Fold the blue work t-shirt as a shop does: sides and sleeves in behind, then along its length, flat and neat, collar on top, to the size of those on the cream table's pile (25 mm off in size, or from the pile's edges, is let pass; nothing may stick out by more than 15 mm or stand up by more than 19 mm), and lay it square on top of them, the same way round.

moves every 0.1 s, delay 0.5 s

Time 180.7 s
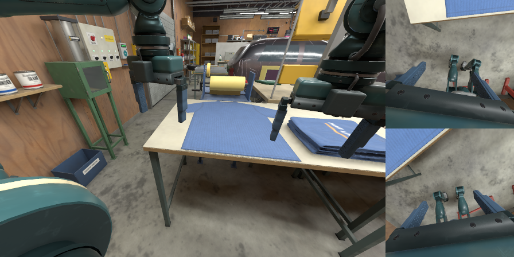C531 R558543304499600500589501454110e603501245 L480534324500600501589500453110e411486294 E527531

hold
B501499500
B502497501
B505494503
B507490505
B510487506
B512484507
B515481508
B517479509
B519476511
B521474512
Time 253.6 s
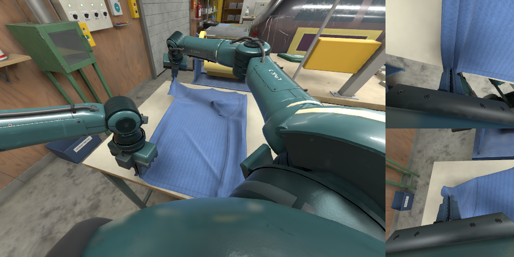C545 R476573428483581556598517505004e541529346 L458594299489599496595509470004e404524260 E462545

R539491488499512505500 L513497496500500502500
R539493488500512505500 L513497496501500502500
R539497488500512505500 L513498496501500503500
R539500488499513505500 L514499496501500503500
R539503488499513505500 L514501496500500502500
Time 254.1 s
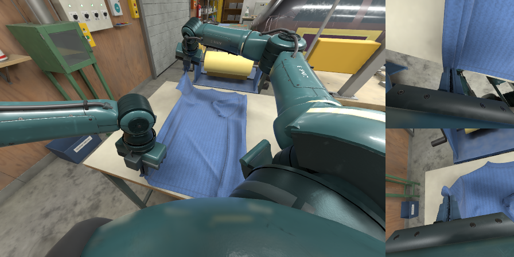C545 R493563423486581557596526486004e559525343 L464592297485599497594514470004e409521263 E462545

R538506488500512505500 L513502496500500502500
R537509488501511505500 L512503496501500503500
R536512488501511505500 L511503496501500503500
R533514489501510505500 L511504497500500503500
R530516490501509505500 L511505497500500502500
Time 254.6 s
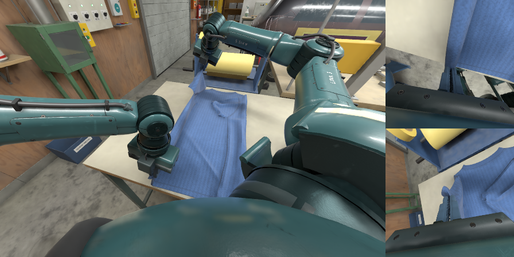C545 R514560416491581558587535465004e577528337 L471590295480598498594519470004e416519266 E462545

R528518491501508504500 L510506497501500502500
R526520491501508504500 L509507497501500502500
R523521492501507504500 L508507498501500502500
R521522493502506504500 L507507499500500502500
R518523494502505504500 L506507499500500502500
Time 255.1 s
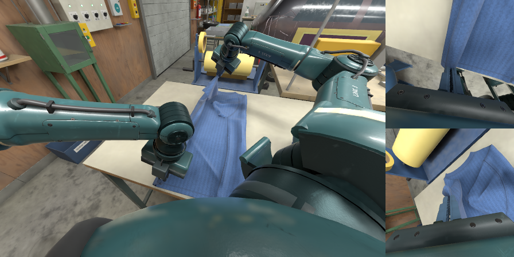C545 R532565410496579561575542450004e592534327 L477592293476597499593523470004e423519270 E462545

R515524494502504504500 L505508499501500502500
R512523495502503504500e508508486 L504508499501500502500
R510522496502503503500e507508489 L504508499500500502500
R509522497502502503500 L503507499500500502500
R507522497501501503500 L502507499
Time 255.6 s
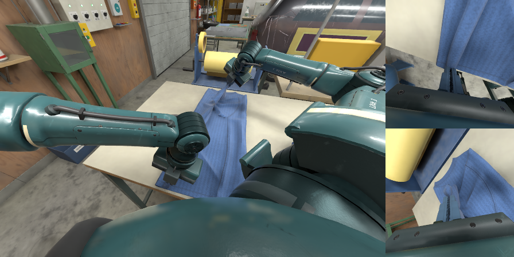C545 R547576405498577563563550441004e602539317 L482596291471596500592527471004e429521272 E462545

R505521498501501503500 L502507500501500502500
R503519499501501503500 L501506500
R503518499501500502500 L501506500
R501514499502500502500 L501505500500500501500
R500509499 L500503500e501504501
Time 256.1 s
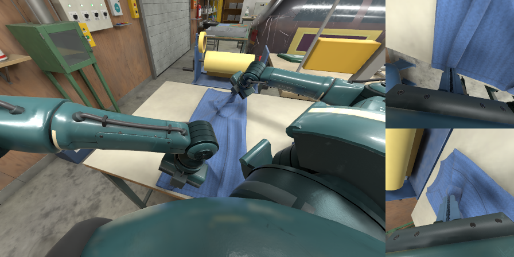C545 R553588403497575567556556439004e606542311 L484599291468595501591531471004e434522274 E462545

Le500505501
hold
R500500500
hold
hold
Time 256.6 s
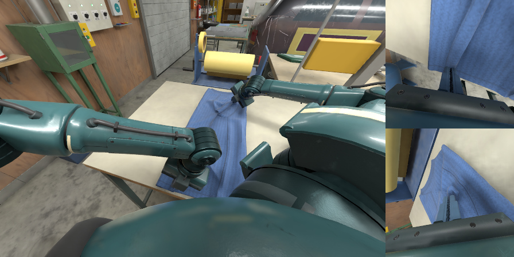C545 R555598402494573568553560440004e607543309 L485603291465594501590533471004e437524274 E462545

hold
R501500500
hold
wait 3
R496494502499498499500 L499498500
R492487503499496498500 L497495501500499499500
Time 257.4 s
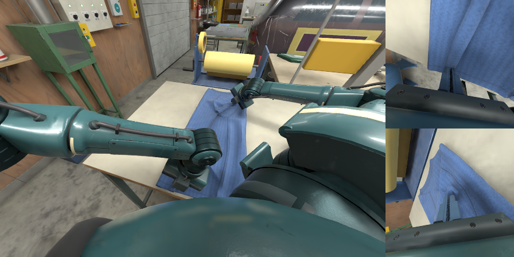C545 R555599402494573569552561440004e607543309 L485603291465594501590534471004e436525275 E462545

R489482504498495497500 L496493501500499498500
R488482503497495496500 L495493501500500498500
R486480504497495496500 L495492501500500498500
R485479505497495495500 L495492502499500498500
R483477506497494494500 L494491502499500498500
R482477506497494494500 L493491502499500498500
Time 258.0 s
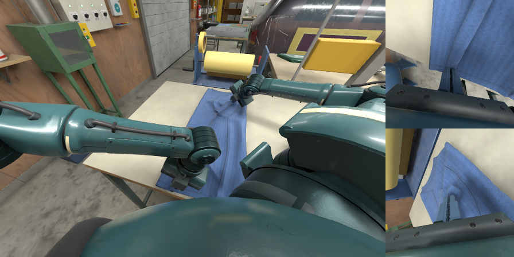C545 R553595402493573567556559442004e607542309 L484602291466594501590533472004e435525274 E462545

R479476507497494494500 L492491502499500497500
R477476508497494494500 L492491502499500497500
R473476508498493494500 L491491502499500497500
R470475509498492493500 L490492502499500497500
R468477510498492493500e471483523 L490493503499500497500
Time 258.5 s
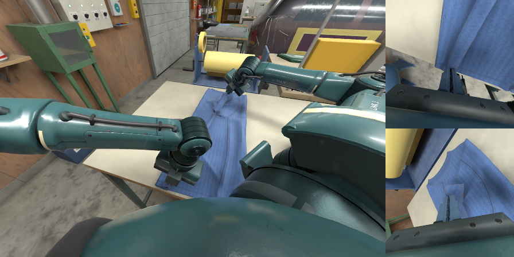C545 R545584405493578562566550445004e603540316 L481597292470595500591529472004e430523273 E462545

R465479511498492493500 L489493503499500497500
R463480512499492493500 L488494504499500497500
R462485512499492492500 L487495504499500497500
R462489512499492492500 L487497504499500497500
R462494512499492493500 L487499503499500497500
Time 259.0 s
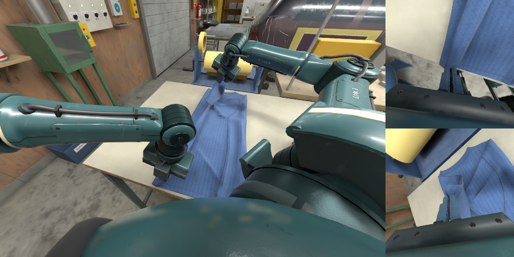C545 R531571409495582558578539452004e592535327 L477593293475597499593523471004e423521270 E462545

R463499511500492494500 L488501503499500497500
R464503511500491494500 L489502503499499497500
R466508511501491493500 L489503504498499497500
R468512510501492493500 L489505504498500497500
R471516508501492494500 L490506503499500497500
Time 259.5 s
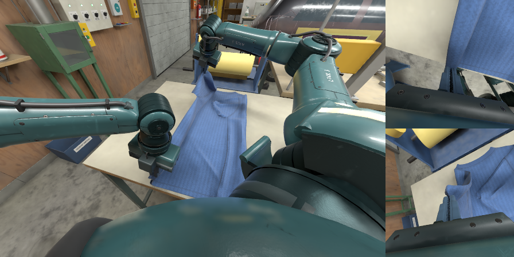C545 R511563416498584555589526463004e573526338 L470590295481598497594517470004e415521266 E462545

R473518508501492495500 L491507503500500497500
R476519507501492495500 L492507503499500497500
R477520507501492495500 L493507503499500497500
R480520506502492495500 L494507502499500497500
R482519505502493496500 L494506502499500497500e494502496
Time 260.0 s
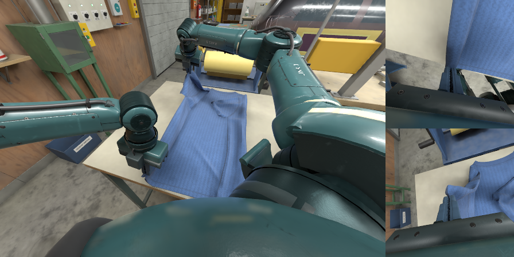C545 R493567421500584555596514478004e554524344 L464591297487599494595511470004e409524263 E462545

R484518505502493497500 L495506502
R486517504502494497500 L496505502500500498500
R488517503501494497500 L497506501500500497500
R488515503501494498500 L496505501499500498500
R490513503501495499500 L497504501499500498500
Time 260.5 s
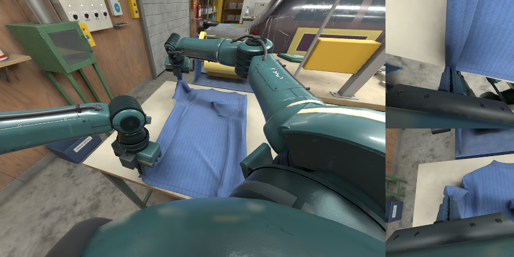C545 R481577425500583556600506492004e540528346 L460595298492599493595505470004e404527261 E462545

R492511503501496499500 L498504501
R495507501 L498502501500500499500
R498502500501499500500 L499501500
hold
hold
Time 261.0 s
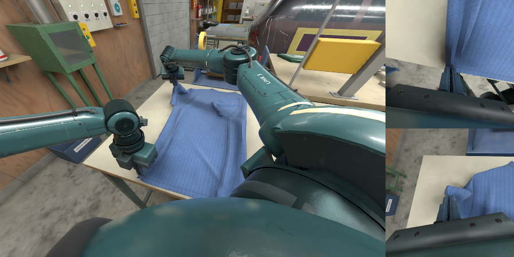C545 R474586427497581558600501504004e533533346 L458598299496600492596501470004e402529260 E462545

hold
hold
hold
R504498499499502501500 L502499500
R508496498499503502500 L503498499500501501500
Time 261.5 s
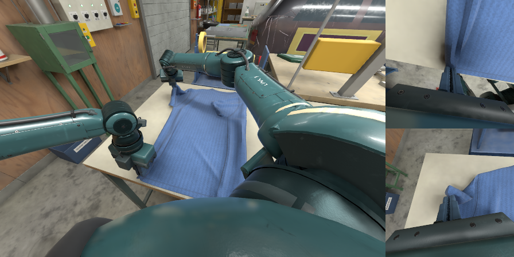C545 R472589427496581559600500506004e531535346 L457599299497600492596500470004e401530259 E462545

R511495497499504502500 L504498499
R512495496499504503500 L505498498501500502500
R513495496499504503500 L505498498
R514494496498504503500 L505497498500500502500
R515494496498505504500 L506497498500500502500
R516494496499505504500 L506498498501500502500
R518495495499505504500 L506498498501500502500
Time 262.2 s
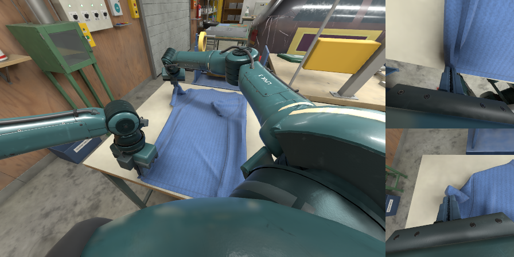C545 R476587426497581558600503502004e534534346 L459598299496600492595501470004e402530260 E462545

R519495494499506504500 L506498498500500502500
R521495494499506504500 L507498498500500502500
R522496494499506504500 L507498498501500502500
R523497494499506505500e524496496 L507498497501500502500
R525498493499506505500 L507499497501500502500
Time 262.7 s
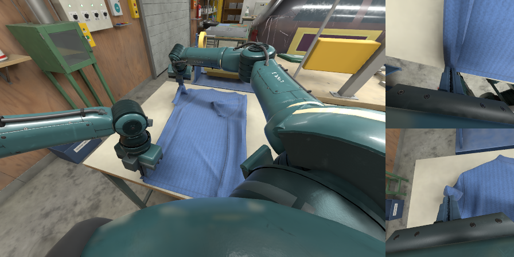C545 R484584424496582557599510493004e544532346 L462597298492599493595505470004e404528261 E462545

R526498493499507505500 L507499497501500503500
R527499492499507505500 L508500497
R527499492500506506500 L508500497501500502500
R528500492500506505500 L508499497501500503500
R529501492500507505500 L508499498501500503500
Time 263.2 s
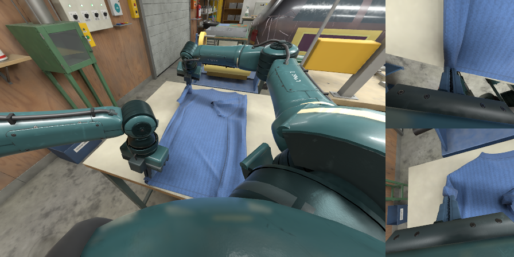C545 R495582421495583556597518482004e556530345 L465596297489599495595509470004e408527264 E462545

R529501491500507505500 L508500498500500503500
R530502491500507506500 L508501498500500503500
R529502491500507506500 L508501497501500502500
R528504492501507505500 L508501497501500502500
R527505492501507505500 L508501497501500503500
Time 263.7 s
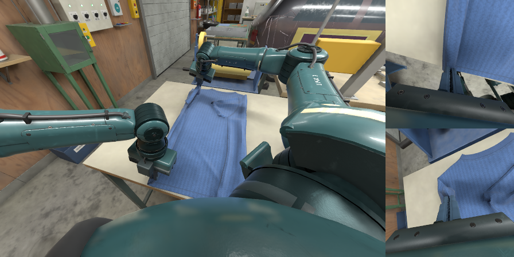C545 R510581416494583556592527470004e572531340 L470596295483599496594515470004e412525266 E462545

R525506492500506505500 L508502498501500503500
R524507493501506505500 L508503498501500503500
R522508493501507505500 L507503498
R521509493501507505500 L507503498501500502500
R520509494501506505500 L507503498501500502500
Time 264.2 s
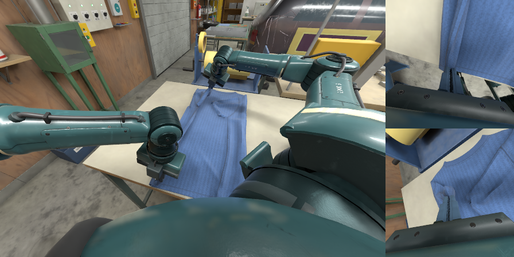C545 R525582412493581558584536459004e586534332 L474596294479598497594519471004e418525269 E462545

R519510494502506505500 L507504498501500503500
R519511494502506505500 L507504499
R518512494502505504500 L507504499501500502500
R517512495501505504500 L507504498501500502500
R516511495502505504500 L507505498501500503500
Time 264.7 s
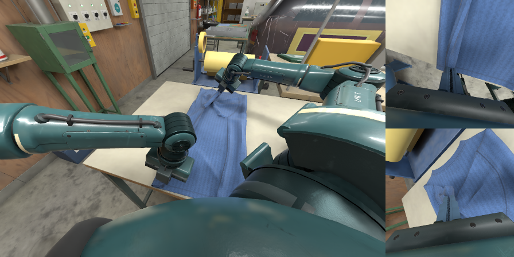C545 R537586408492579560575545451004e596538324 L478598293474597499593524471003e423525271 E462545

R514510496502505504500 L506504498
R512510496502505504500 L506504498500500502500
R509509497502505503500 L505503499500500502500
R508507497502504503500 L504503499501500502500
R507506498501504503500 L503502499e507497501
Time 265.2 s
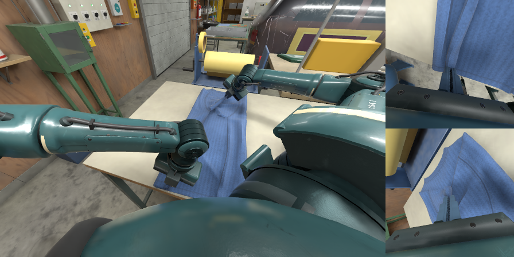C545 R547593405492577563565552445004e602540316 L482600292470595501591529471003e429525273 E462545

R506506498501504503500 L503502499500500501500
R505505499502503502500e502505495 L502502499500500502500
R504504499502503502500 L501501500
L501500500
hold
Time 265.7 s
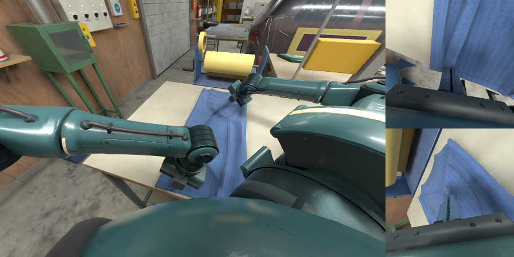C545 R553597403493574567557558442004e606541311 L484602291467594502590532472003e434526274 E462545

hold
hold
hold
hold
R502501500
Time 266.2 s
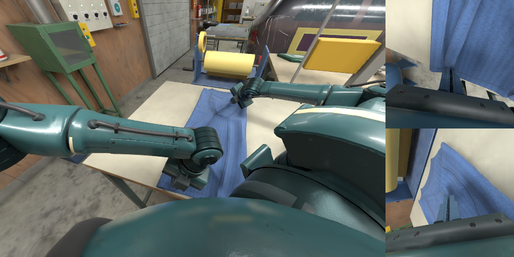C545 R554599403493572569552561441004e607542310 L485602291465594502590534472003e436525275 E462545

R504501499
R505501498
R504501499500500500511 L500500500500500500509
R501499501 L498500501
R498497503500500500518 L496499501500500500512
R496496504 L495498501
R496496504500500500515 L495498502500500500510
R496496504 L495498502
R496495504500500500515 L495498502500500500510
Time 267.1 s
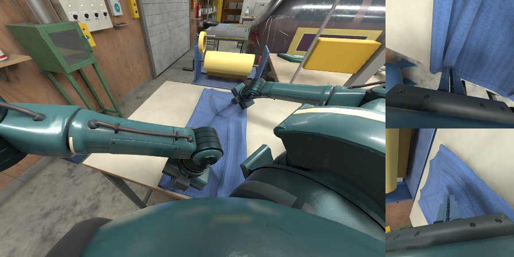C545 R556599402493572569552561441008e608542308 L485602291465594502590534472009e436525275 E462545

R497495504 L495498501
R497496504 L496498501
R498498503 L497499501
R500499501
R502497498 L500497500
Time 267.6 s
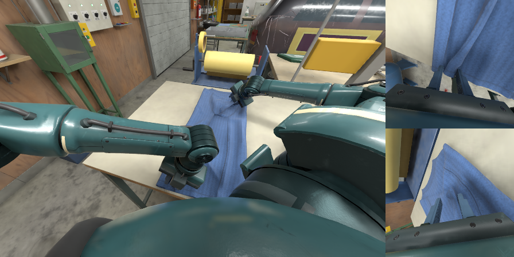C545 R555597404493572569552561441039e607541310 L483601292465594502590534472031e434525274 E462545

R504493495 L501494500
R506490493 L501491500
R508488492 L502489500
R509486491 L502486501
R509485490 L502485501
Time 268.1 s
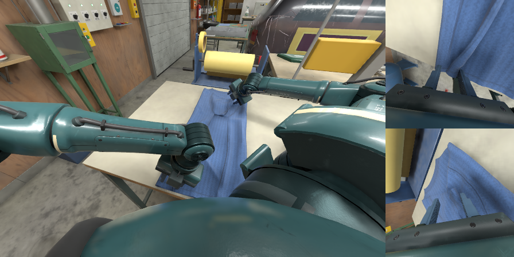C545 R553596405493572569552561441050e606541312 L481600292465594502590534472040e432524274 E462545

R509485489 L501485501
R509485491 L501487500
R506491494 L501492500
hold
hold
